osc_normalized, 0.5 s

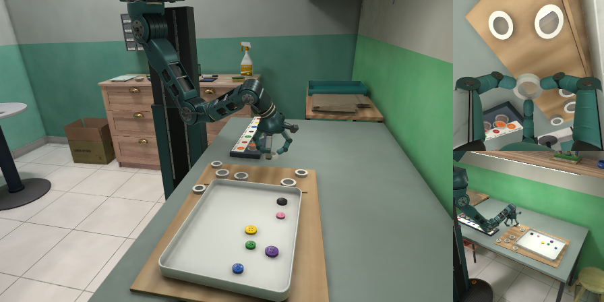R 230 460 73, 0 1 -100, 44 -90 -1, 43, tips 0 -31 136, 26 15 136, -25 14 136. Base. Camera 1164 508 509, -89 -20 -41, -20 98 -4

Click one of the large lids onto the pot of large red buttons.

[-0.742, -0.057, 0.011, -0.014, 0.001, 0.163, 0.62, 0.000, 0.000, 0.000, 0.000, 0.000, 0.000, 0.000, 0.000, -0.006, 0.000, 0.000, 0.000]
